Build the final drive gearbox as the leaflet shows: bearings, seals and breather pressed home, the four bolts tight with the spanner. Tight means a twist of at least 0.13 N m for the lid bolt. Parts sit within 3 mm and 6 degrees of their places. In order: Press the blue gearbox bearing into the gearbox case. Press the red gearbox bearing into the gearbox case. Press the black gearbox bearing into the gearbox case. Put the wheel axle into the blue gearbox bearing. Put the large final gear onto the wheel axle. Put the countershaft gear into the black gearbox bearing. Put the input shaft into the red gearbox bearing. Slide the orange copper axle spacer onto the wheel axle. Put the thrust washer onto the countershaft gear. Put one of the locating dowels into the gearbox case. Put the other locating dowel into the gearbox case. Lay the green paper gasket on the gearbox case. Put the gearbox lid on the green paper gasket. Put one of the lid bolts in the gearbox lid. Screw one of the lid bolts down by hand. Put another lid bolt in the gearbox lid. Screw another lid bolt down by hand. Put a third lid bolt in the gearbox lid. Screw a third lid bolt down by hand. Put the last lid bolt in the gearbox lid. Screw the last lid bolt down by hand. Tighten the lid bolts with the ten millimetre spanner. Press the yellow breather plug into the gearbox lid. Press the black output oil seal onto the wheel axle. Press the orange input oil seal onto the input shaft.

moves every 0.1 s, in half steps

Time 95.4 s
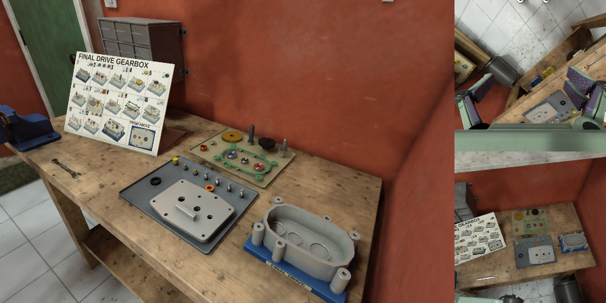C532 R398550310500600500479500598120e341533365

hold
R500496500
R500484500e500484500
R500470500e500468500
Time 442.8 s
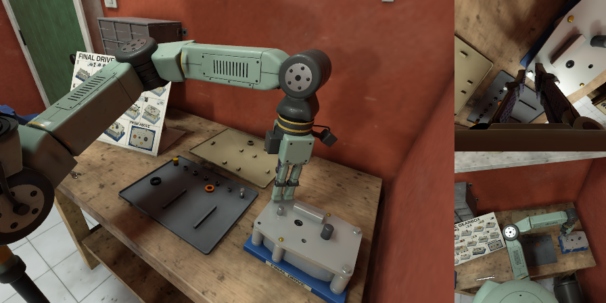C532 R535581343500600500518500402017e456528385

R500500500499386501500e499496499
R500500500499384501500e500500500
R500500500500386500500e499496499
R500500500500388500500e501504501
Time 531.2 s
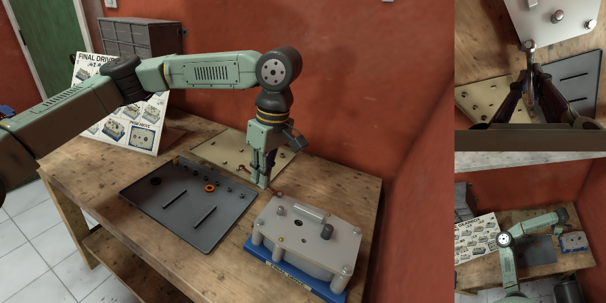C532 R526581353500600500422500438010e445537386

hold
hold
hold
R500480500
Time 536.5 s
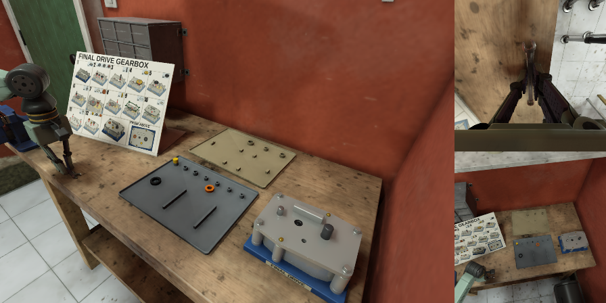C532 R388600383500600499444499417010e307550344

hold
R500500500500500500514
R500500500500500500512
hold
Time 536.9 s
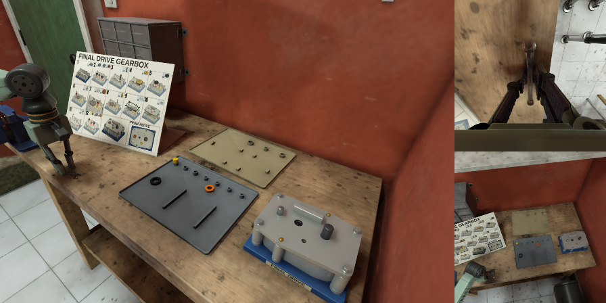C532 R388600383500600499444499417022e307550344

hold
hold
hold
R500480500
R506460500501500499504
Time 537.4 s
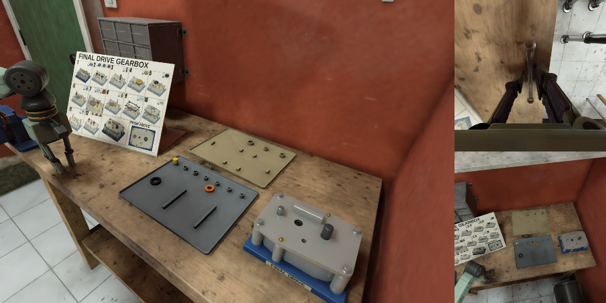C532 R388597383500600500444500417023e308549344

R528458503
R554470507
R583484512
R606494512
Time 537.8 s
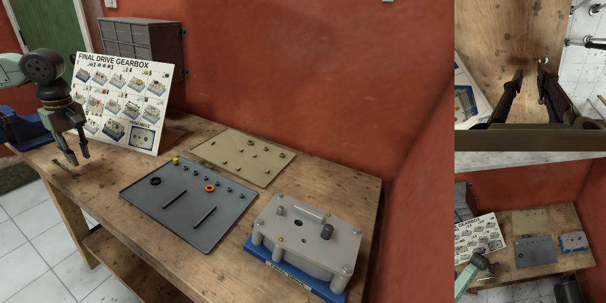C532 R402592385500600500444500417027e315543354

R613500514
R617498512
R616494511501502499500
R614492512
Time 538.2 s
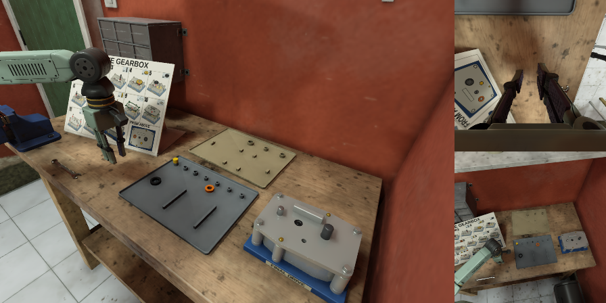C532 R428591388500600500443500418027e336538373

R611488515
R616486516
R611484515
R604484513
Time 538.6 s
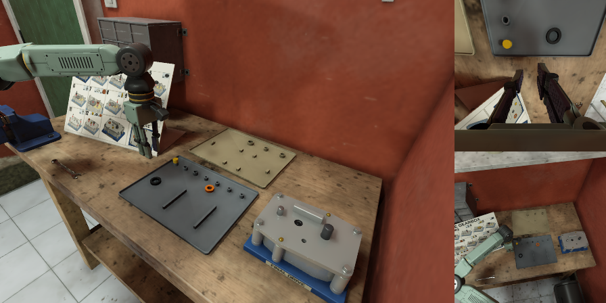C532 R452587391500600500443500418027e360534384

R590492513501502499500
R573502513
R545514509
R520520503
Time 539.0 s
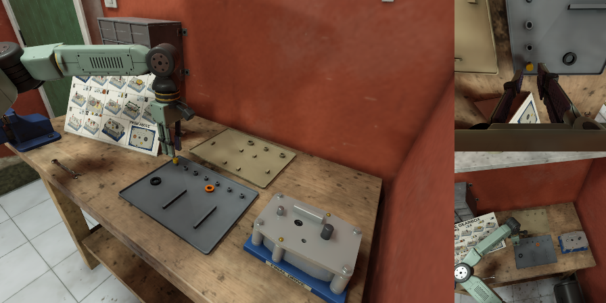C532 R466589393500600500443500418027e376533387

R506514500
hold
R499500501
hold
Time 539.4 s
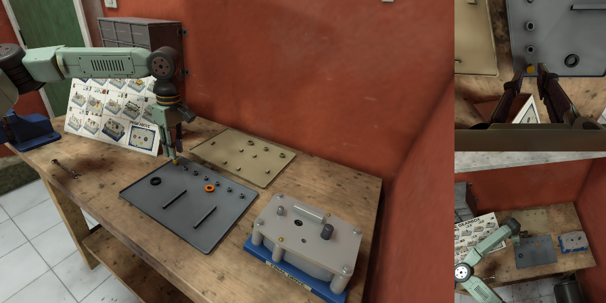C532 R466590393500600501443501418027e376534388

hold
hold
R501514501
R501528501499500501500
R500530500
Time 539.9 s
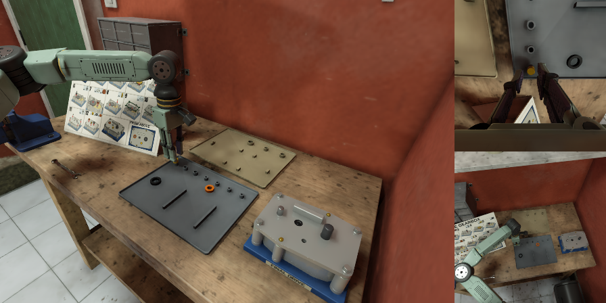C532 R466593394500600500443500418027e376536388

R500522500
R500512500
hold
hold
hold
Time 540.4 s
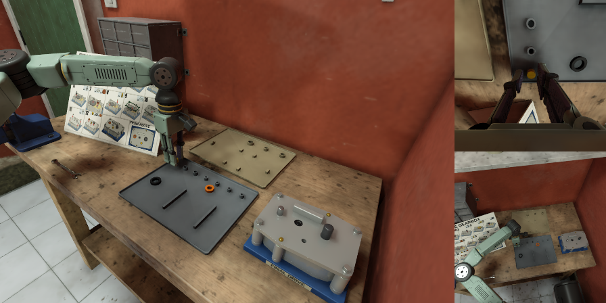C532 R466596394500600500443500418027e376537388

R500500497
R500500497500500500481
hold
hold
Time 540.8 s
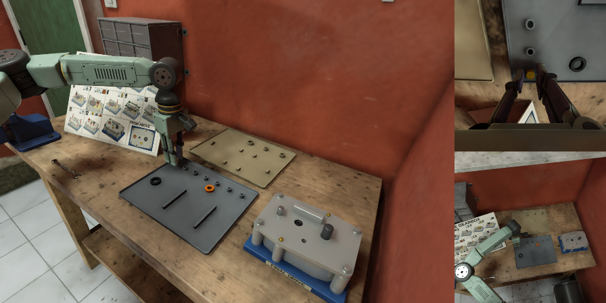C532 R466596393500600500443500418019e376537388

hold
hold
hold
hold
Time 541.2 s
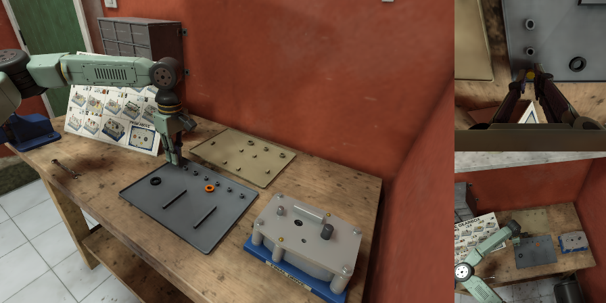C532 R466596393500600500443500418014e376537388

hold
hold
hold
R500480500
R501460499
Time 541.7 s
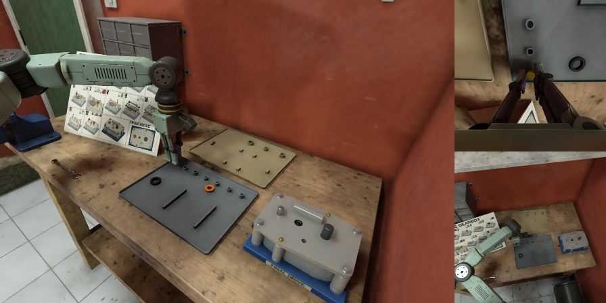C532 R466594393500600500443500418013e376537388

R512456486
R527462471
R548472449
R566480428
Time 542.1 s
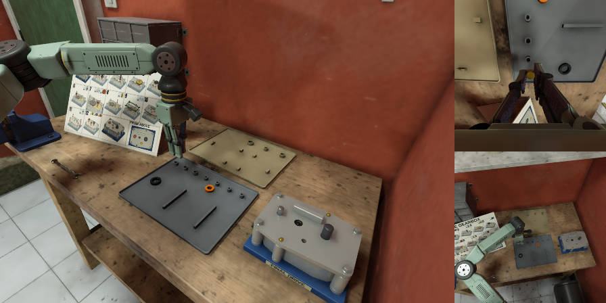C532 R473586387500600500443500418013e383532387

R575486419
R578488417
R579488415499498499500
R578488417
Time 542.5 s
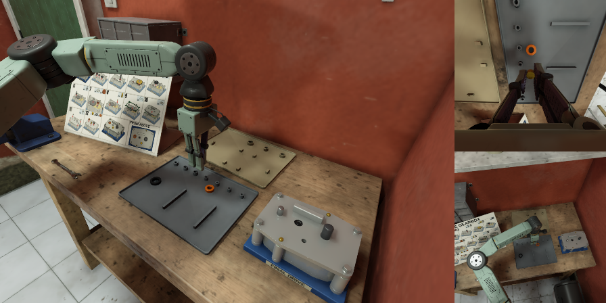C532 R490583369499600500443500418013e401528385

R579486415
R578484417
R575482419
R577480418
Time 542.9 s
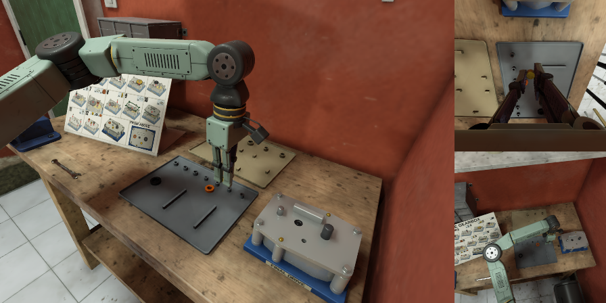C532 R507579350499600500443499418013e422526378

R578480419
R578480419
R578480419
R578480419
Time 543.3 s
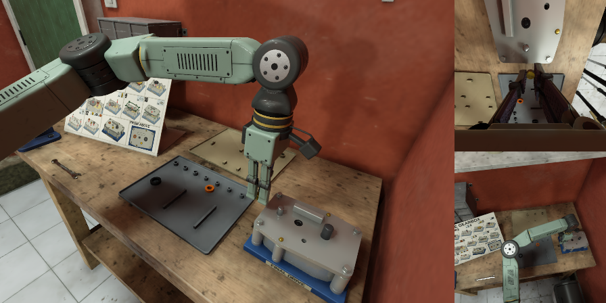C532 R525575333499600499444499417013e441525365

R574484424
R565490432
R553504446
R536518465501498499500
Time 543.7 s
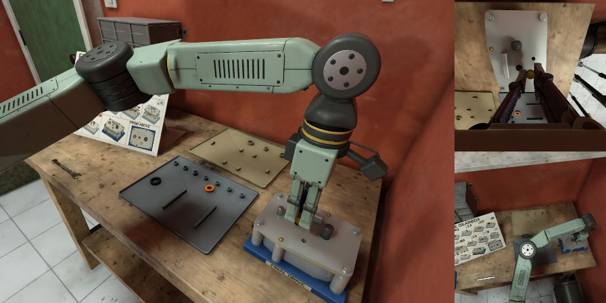C532 R539573317500600500443499418013e456526349

R517526483
R504528496
R500518503
hold
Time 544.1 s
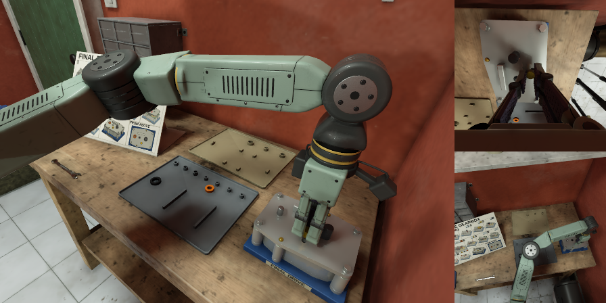C532 R542578315500600500444500417013e458529348

R500500500
hold
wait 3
R499502496
R496506493
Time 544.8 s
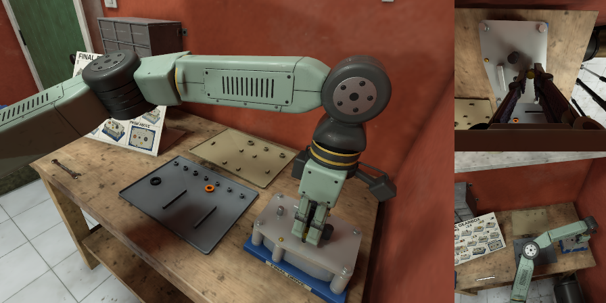C532 R541578315500600500444500417013e458529348

R497504494
hold
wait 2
R500502500
hold
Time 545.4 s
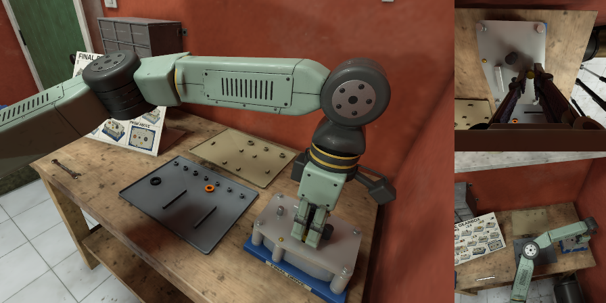C532 R541579314500600500444500417013e458529348

R500504500
R500508500
R500510500
R500510500
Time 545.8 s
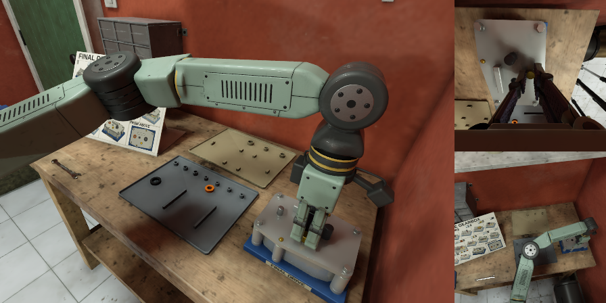C532 R541580314500600500444500417013e458529348

R500512500
R500514500
R500514500
hold
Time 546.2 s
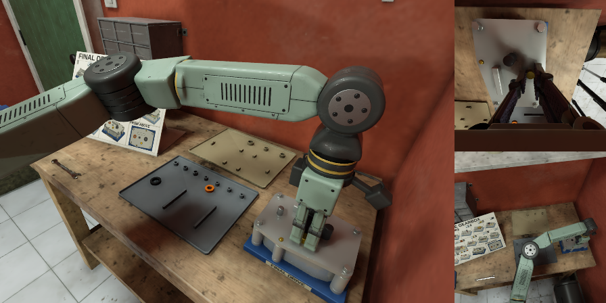C532 R541581314500600500444500417013e458530349

hold
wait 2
R500504500500500500514
R500504500500500500510
hold
